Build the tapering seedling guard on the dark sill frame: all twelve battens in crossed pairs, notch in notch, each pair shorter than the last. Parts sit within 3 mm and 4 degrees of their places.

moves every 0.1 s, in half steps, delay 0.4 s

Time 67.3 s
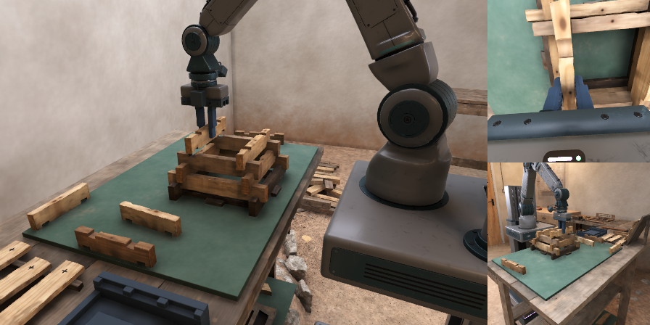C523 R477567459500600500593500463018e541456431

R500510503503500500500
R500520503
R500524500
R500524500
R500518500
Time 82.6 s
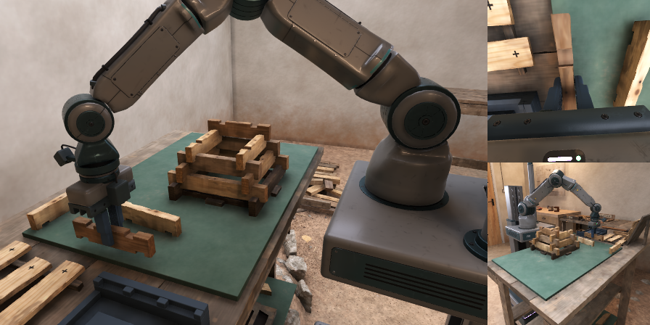C523 R438589384500600500537500593018e504482415

R566440575
R570454580
R572466583
R573474587
R574484589e576466518
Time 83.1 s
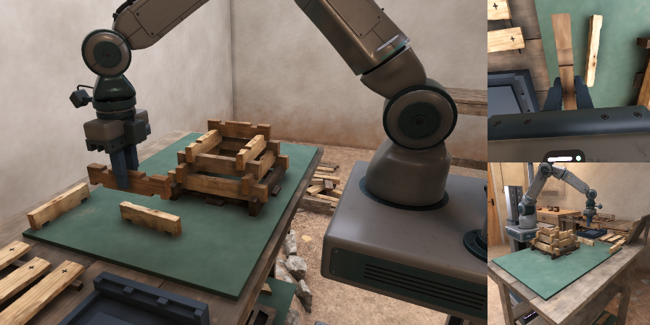C523 R447566395499600500537500593018e520466422

R574490589
R574496589500500500500
R575500586
R567506577
R554512564
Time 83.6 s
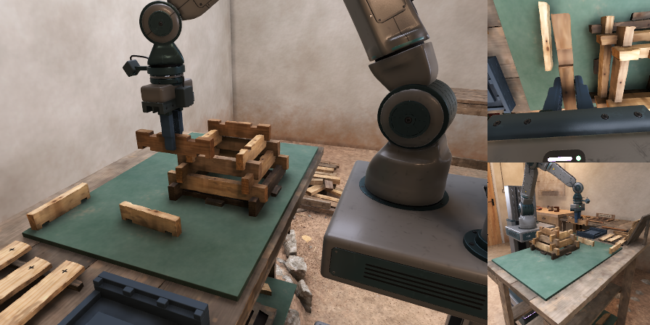C523 R466557417500600500537500593018e541454427

R534518542
R519522523
R508516509
hold
hold
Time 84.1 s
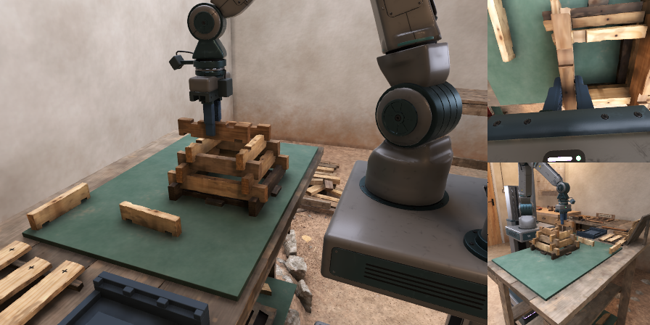C523 R484558437500600500537500593018e555449427

hold
R500504500500502500500
R500510500
R500520500
R500524500
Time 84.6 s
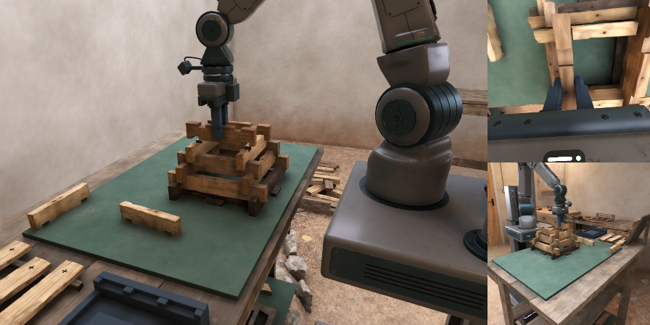C523 R486561440500600500537500593018e555450428

R502522499
R500518500
R500510500
hold
hold
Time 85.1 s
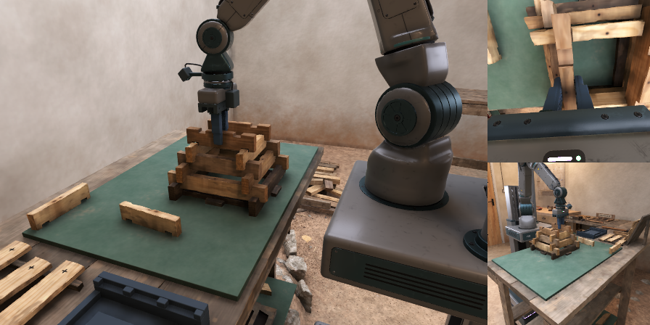C523 R486565440500600500538500592018e554451430

R500500500500500500526
hold
hold
hold
R500492500
R500474500
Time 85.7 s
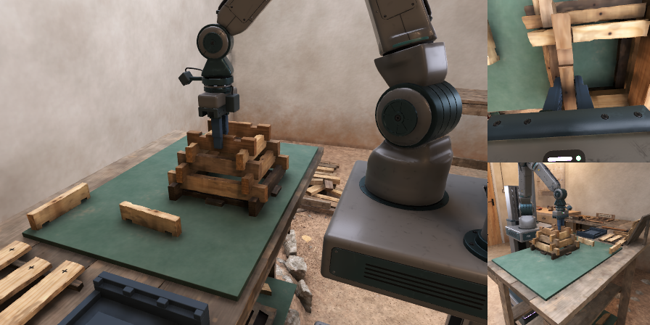C523 R486567440500600500538500592019e552451431

R497458497
R491448492
R474452477500502500500
R452464456e484504500
R434482440499504498500
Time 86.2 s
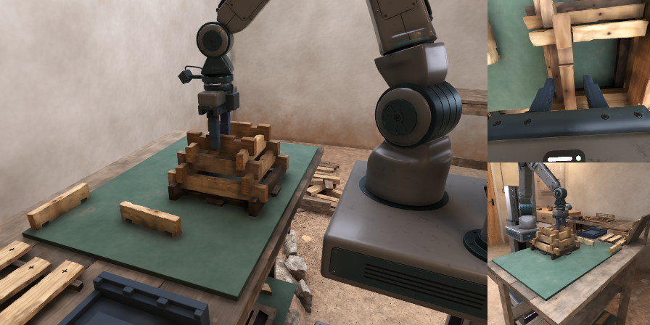C523 R486565440500600500538500592044e553451430

R422498432499504498500
R418510427500504500500
R417522426501504502500
R422536429500504500500
R427552435500504500500
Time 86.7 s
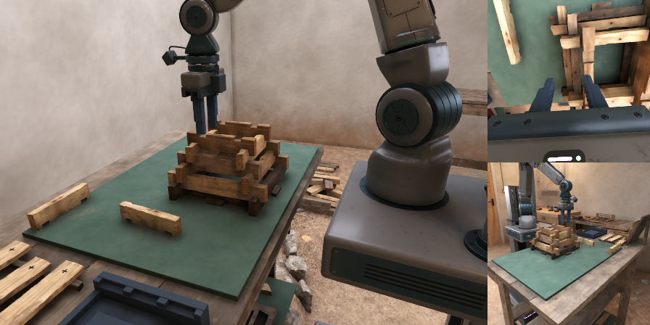C523 R478555432500600500540500592044e552450428

R436570443500506500500
R451584455
R465588469500504503500e437550502
R479582484
R491566492
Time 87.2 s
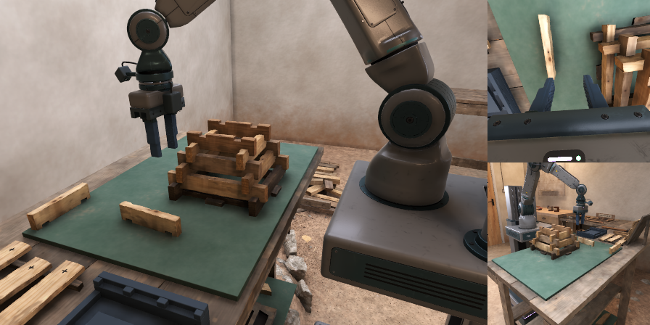C523 R459560416501600500543500590044e531460428

R497548497
R502528499
R501512502
hold
hold
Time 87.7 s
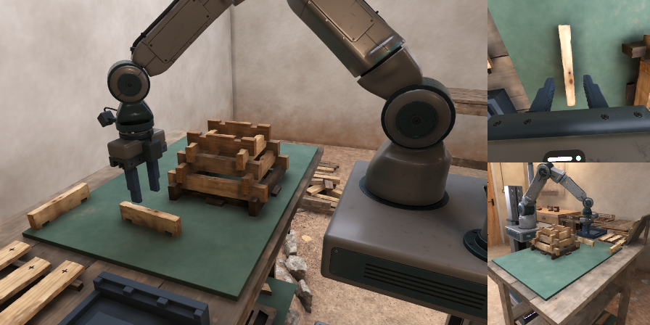C523 R448582407500600500546500589044e516472427

hold
R500514500
R500530500
R501542502
R500542503
R501534502
